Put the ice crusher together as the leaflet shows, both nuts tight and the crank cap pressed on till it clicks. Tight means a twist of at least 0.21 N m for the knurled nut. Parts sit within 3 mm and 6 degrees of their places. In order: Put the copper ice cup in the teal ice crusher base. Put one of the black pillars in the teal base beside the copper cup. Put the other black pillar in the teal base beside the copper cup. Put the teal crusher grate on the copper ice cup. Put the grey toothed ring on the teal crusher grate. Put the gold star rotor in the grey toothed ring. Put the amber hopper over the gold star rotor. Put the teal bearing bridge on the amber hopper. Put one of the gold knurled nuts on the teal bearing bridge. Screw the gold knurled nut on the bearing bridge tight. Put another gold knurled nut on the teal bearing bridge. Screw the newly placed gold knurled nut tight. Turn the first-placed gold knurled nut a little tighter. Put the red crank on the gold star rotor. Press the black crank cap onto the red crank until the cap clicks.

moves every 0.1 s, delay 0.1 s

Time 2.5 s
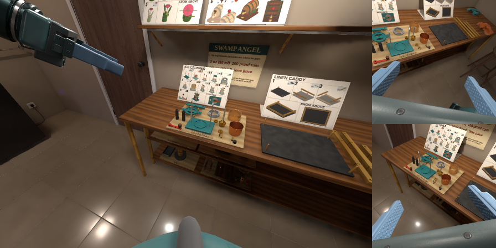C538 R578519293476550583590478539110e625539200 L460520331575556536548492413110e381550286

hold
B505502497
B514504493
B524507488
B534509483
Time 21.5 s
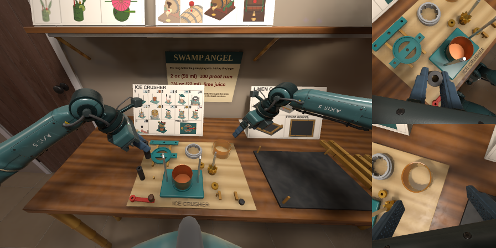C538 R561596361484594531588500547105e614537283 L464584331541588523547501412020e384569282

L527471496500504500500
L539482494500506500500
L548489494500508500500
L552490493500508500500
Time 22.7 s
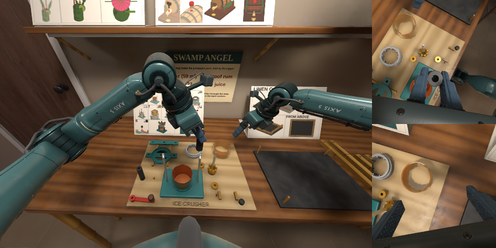C538 R561596361484594531588500547105e614537283 L511569324545589511523501403020e422560309

L501512500
hold
hold
hold
L499503499
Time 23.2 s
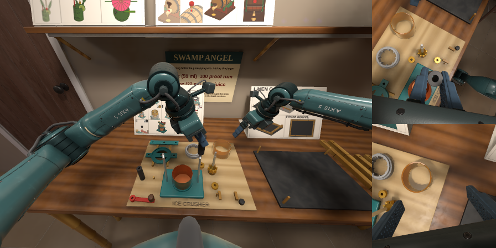C538 R561596361484594531588500547105e614537283 L511573324545589511523500403020e423562309

L499506499
L500507500
L500505500
L500504500
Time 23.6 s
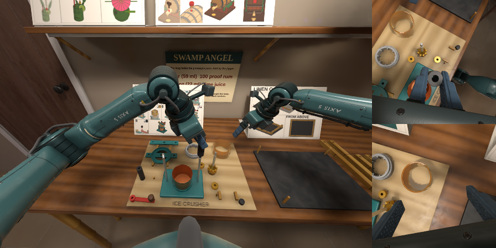C538 R561596361484594531588500547105e614537283 L511575324545589511523500403020e422564308

L500505500
L500509500
L500512500
L500510500
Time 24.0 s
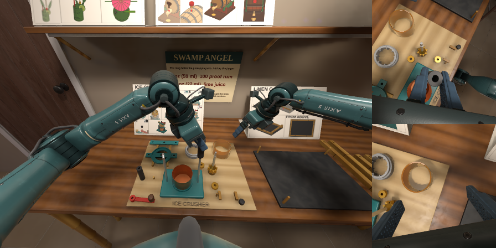C538 R561596361484594531588500547105e614537283 L511577324545589511523500403020e422565308

L499507500
hold
L500504501
hold
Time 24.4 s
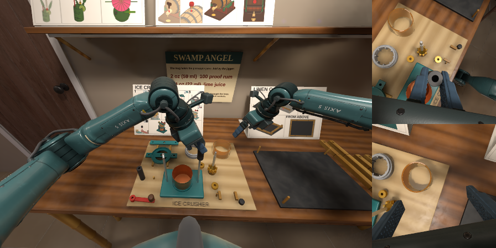C538 R561596361484594531588500547105e614537283 L511580324546588511523500403020e421567307

hold
L500500501
L500496501
L500495500
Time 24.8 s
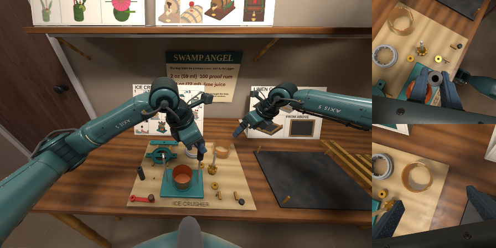C538 R561596361484594531588500547105e614537283 L511580324545589511523500403020e421566307

L500501500
L500505500
L500506500
hold
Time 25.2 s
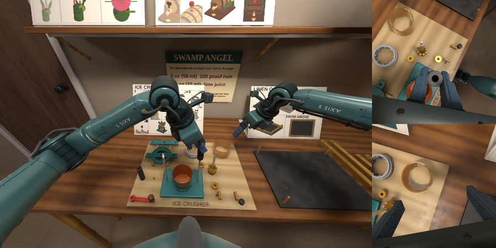C538 R561596361484594531588500547105e614537283 L511580324545589511523500403020e421566307

hold
hold
L500505500
L500512500
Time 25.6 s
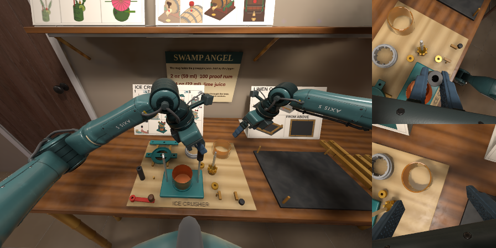C538 R561596361484594531588500547105e614537283 L511581324545589511523500403020e421567307

L500522500
L500528500
L500535500
L500539500
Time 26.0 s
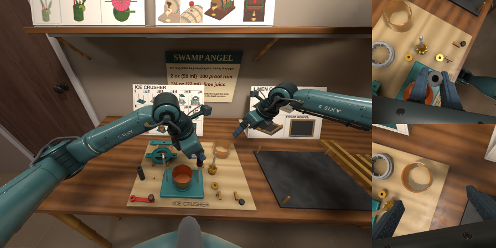C538 R561596361484594531588500547105e614537283 L511591324545589511523500403020e419571305

L500541500
L500540500
L500537500e497520487
L500532499
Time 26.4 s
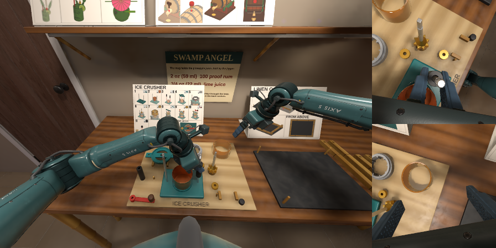C538 R561596361484594531588500547105e615537283 L511608324545589511523500403020e417579300

L500524499
L500516500
L500510500
L500506500
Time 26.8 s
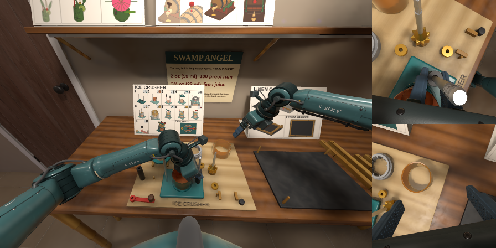C538 R561596361484594531588500547105e614538283 L511617324545589511523500403020e416584297

L500504500
L500503500
hold
hold
L500502500500500500518
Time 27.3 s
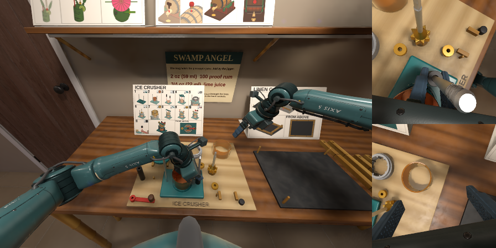C538 R561596361484594531588500547105e615538283 L511619324545589511523500403020e416585296

hold
hold
hold
hold
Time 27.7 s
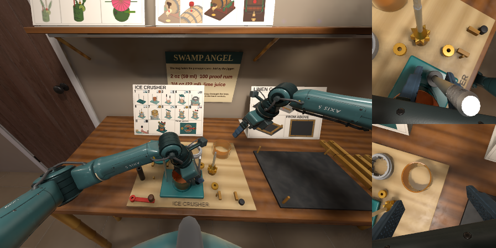C538 R561596361484594531588500547105e614538283 L511619324545589511523500403038e416585296

hold
L494488499
L488476497
L485466497
L486461497
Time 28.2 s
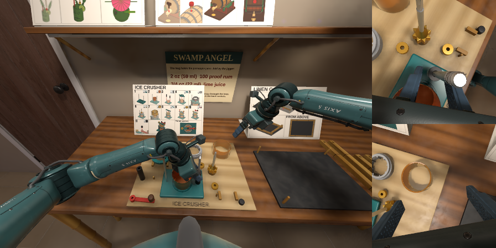C538 R561596361484594531588500547105e614538283 L509614323545588511524500403038e414583296

L490456498
L493454500499499500500
L484458502499496500500
L471466502500492500500
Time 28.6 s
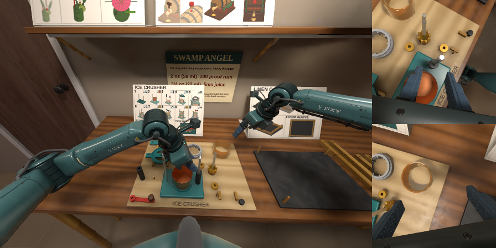C538 R561596361484594531588500547105e614538283 L504596323545588511524500403038e411575300

L459478503500489500500
L453487504500488500503
L449493505500487500500
L447495505500487500500
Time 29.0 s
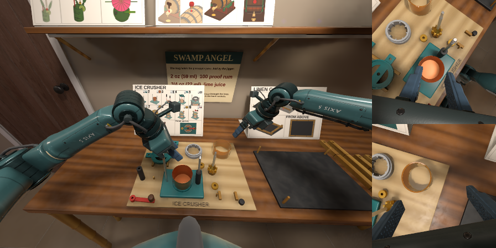C538 R561596361484594531588500547105e614538283 L488585324544588518538500407039e400570296

L445496505499486500500
L444497505500486501500
L446502504500486501500
L449511504500487500500
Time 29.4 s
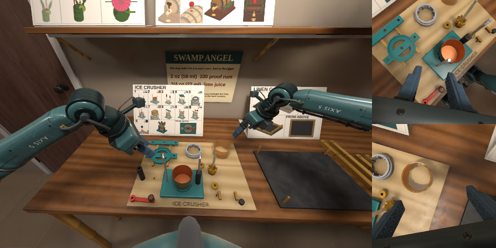C538 R561596361484594531588500547105e615538283 L465584326539588526556500417041e382566282

L459527503500490500500
L472541502500493500500
L486549501
L496548500
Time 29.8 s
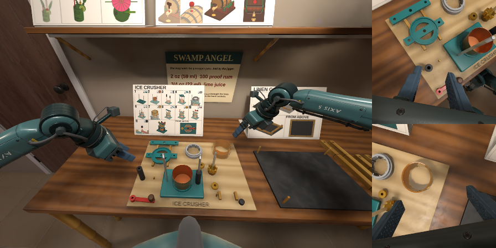C538 R561596361484594531588500547105e615538283 L448594327535588532567500426041e372563265

L500540499
L501527499
L500514500
hold
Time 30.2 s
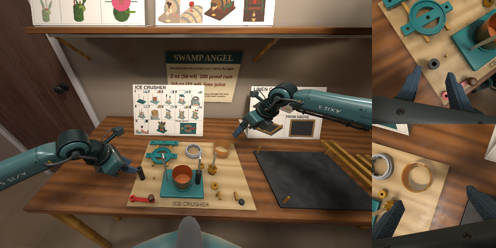C538 R561596361484594531588500547105e614538283 L447610327535588532568500427041e371567261

hold
hold
hold
L503508503
L507516506
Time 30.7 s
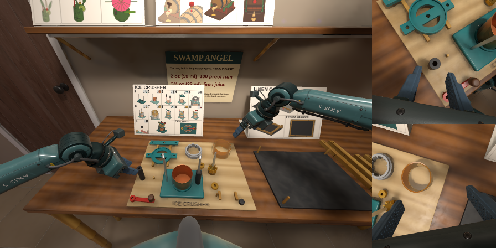C538 R561596361484594531588500547105e614538283 L447612327534588532568500427041e371567261

L508519507
L507518507
L506517505
L506515504
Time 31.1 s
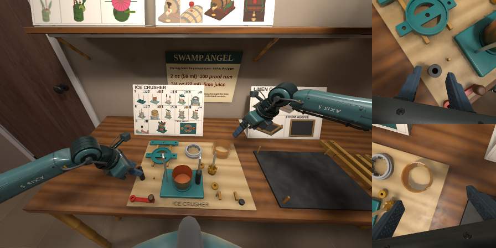C538 R561596361484594531588500547105e614538283 L450619330534588532568500427041e374572263

L503508503
L502502501
hold
L500500500500499500460
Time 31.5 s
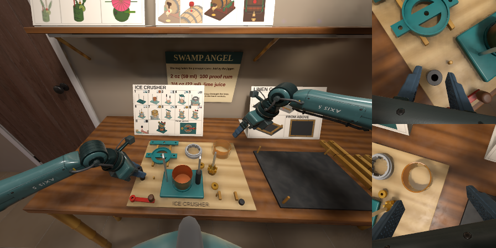C538 R561596361484594531588500547105e614538283 L451623331534588532568500427041e376575264

hold
L500500500500500500500
hold
hold
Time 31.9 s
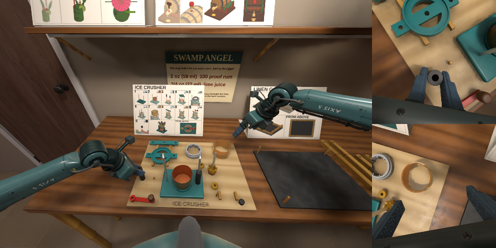C538 R561596361484594531588500547105e614538283 L451623331534588532568500427021e376575264

hold
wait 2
L500489500
L500477500
L500465500
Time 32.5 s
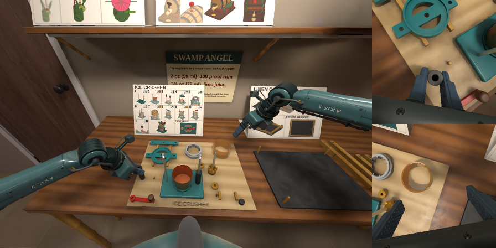C538 R561596361484594531588500547105e615538283 L451620331534588532568500427021e376574265

L500458501
L503452500500502500500
L508450499500504500500
L517452497500509500500
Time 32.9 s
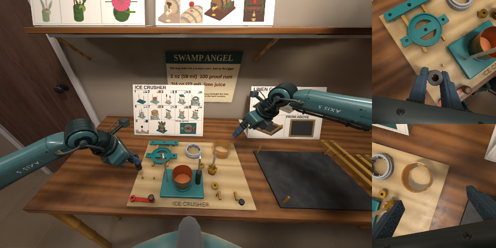C538 R561596361484594531588500547105e615538283 L452601331535588532567500426021e375569268

L524455495500513500500
L529461494500515500500
L531465493499516500500
L527473494499515500500
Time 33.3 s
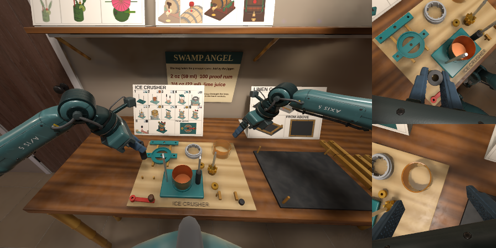C538 R561596361484594531588500547105e614538283 L463583329540588525552500415021e381567279

L522479495500512500500
L517484496500509500500
L516485496500508500500
L515487497500508500500
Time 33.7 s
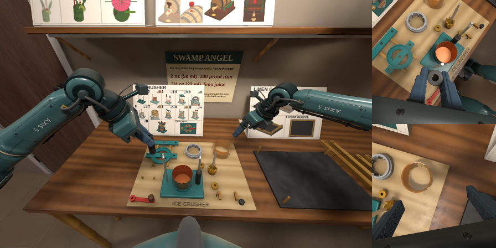C538 R561596361484594531588500547105e614538283 L471574327543588517537500407021e388564289

L515488497500508500500
L515490497500508499500
L514493496500507499500
L509503497500505500500
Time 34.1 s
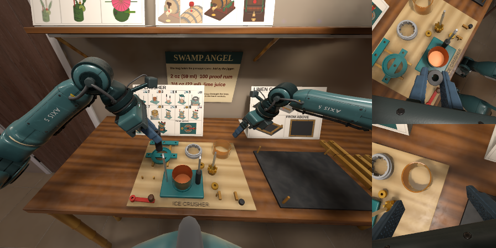C538 R561596361484594531588500547105e614537283 L478570325546588512526500403021e394563295

L504511499
L501511500
hold
hold
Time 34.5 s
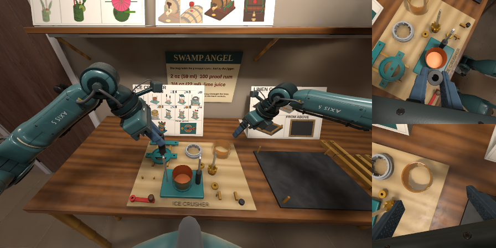C538 R561596361484594531588500547105e614537283 L480573325546588511523500403021e396564295

hold
L500503500
L499506500
L499507500
L500505500
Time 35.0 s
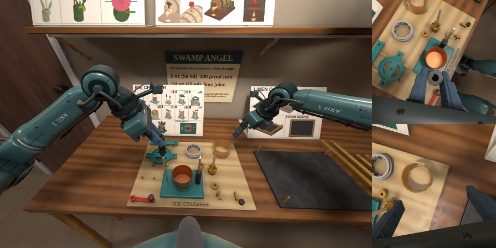C538 R561596361484594531588500547105e614538283 L480574325546588511523500403021e395565295

L500504500
L500505500
L500509500
L500512500
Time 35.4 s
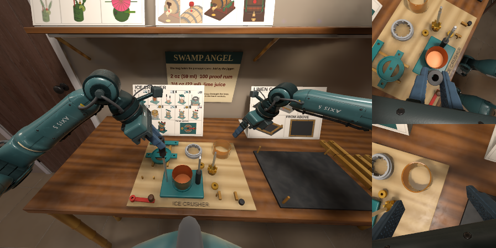C538 R561596361484594531588500547105e614538283 L479576325546588511523500403021e395566294

L500510500
L499507500
hold
L500501500
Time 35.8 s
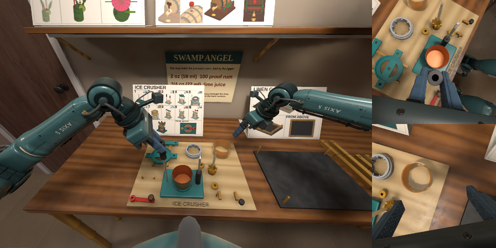C538 R561596361484594531588500547105e614538283 L479580325546588511523500403021e394568293

hold
hold
L500505500
L500512500
L500521500
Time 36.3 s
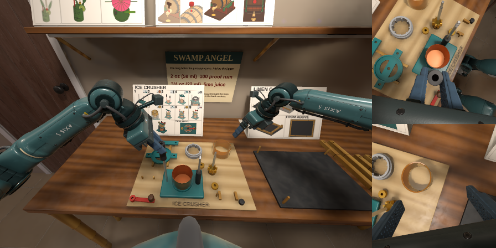C538 R561596361484594531588500547105e614538283 L479582325546588511523500403021e394568292

L500528500
L500535500
L500539500
L500541500
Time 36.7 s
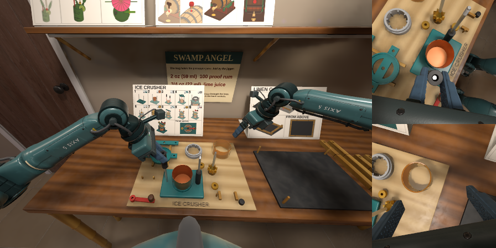C538 R561596361484594531588500547105e614538283 L479595325546588510523500403021e392573289

L500540499
L499537500
L499532500
L500524500
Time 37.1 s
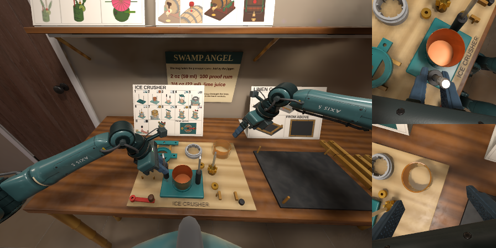C538 R561596361484594531588500547105e614538283 L479611325546588511523500403021e391579283

L500516500
L500509500
L500506499
L500504500
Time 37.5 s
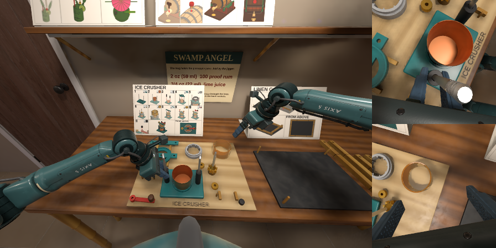C538 R561596361484594531588500547105e614538283 L479618325545588511523500403021e391582281

L500503500
hold
hold
L500502500499500500517
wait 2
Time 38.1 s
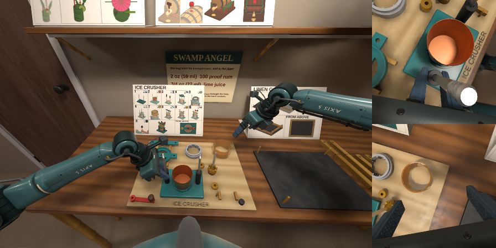C538 R561596361484594531588500547105e614538283 L479618325546588511523500403021e391582281

hold
hold
hold
hold
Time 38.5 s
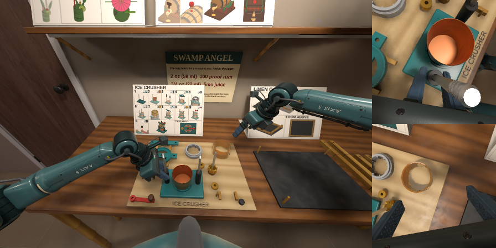C538 R561596361484594531588500547105e614538283 L479619325546588510523499403030e391582281

hold
hold
hold
L495489499
L489477497
